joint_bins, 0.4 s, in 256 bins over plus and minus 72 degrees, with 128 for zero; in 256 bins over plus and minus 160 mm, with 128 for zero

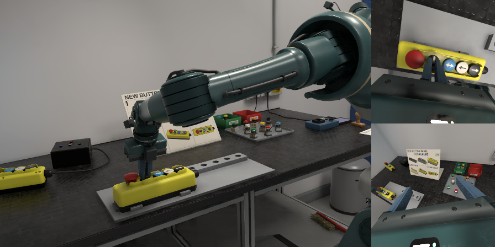R joints 23 73 13 137 -102 70 26, 427 -274 434, 82 35 -44, 39 -92 -1, 110. L joints 55 75 -70 94 -103 59 11, 479 441 96, 30 -5 -95, -16 -99 0, 8. Torso joints 439. Base. Camera -307 857 459, 78 -58 -24, -60 -79 -7

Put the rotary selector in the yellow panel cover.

127 127 130 128 128 129 128 255 129 129 129 130 129 130 128 1 129 128 128 128
